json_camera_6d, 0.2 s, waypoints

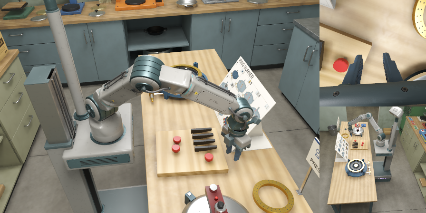R 291 190 1059, 4 80 60, 49 51 -71, 34. Base. Camera 922, -5 -80 -60
{"arm": {"position": [0.291, 0.190, 1.059], "rotation": [0.870, -0.327, 0.369, 0.491, 0.510, -0.706], "gripper": 0.034}, "base": [0.000, 0.000, 0.000]}

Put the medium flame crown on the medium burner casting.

{"arm": {"position": [0.338, 0.235, 1.041], "rotation": [0.766, -0.420, 0.487, 0.641, 0.437, -0.631], "gripper": 0.034}, "base": [0.000, 0.000, 0.000]}
